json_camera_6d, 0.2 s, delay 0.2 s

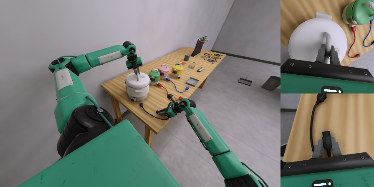R 157 142 704, -58 36 73, 48 -57 66, 23. L -21 -165 752, 23 57 79, 96 -27 -9, 14. Camera 1388, 0 -76 -66
{"right": {"position": [0.157, 0.142, 0.704], "rotation": [-0.657, -0.737, -0.160, 0.481, -0.573, 0.664], "gripper": 0.023}, "left": {"position": [-0.021, -0.165, 0.752], "rotation": [-0.160, -0.778, 0.608, 0.959, -0.268, -0.091], "gripper": 0.014}}

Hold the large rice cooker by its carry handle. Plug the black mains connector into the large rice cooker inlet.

{"right": {"position": [0.158, 0.139, 0.701], "rotation": [-0.656, -0.737, -0.160, 0.481, -0.572, 0.664], "gripper": 0.000}, "left": {"position": [-0.018, -0.177, 0.764], "rotation": [-0.271, -0.766, 0.583, 0.940, -0.341, -0.010], "gripper": 0.000}}
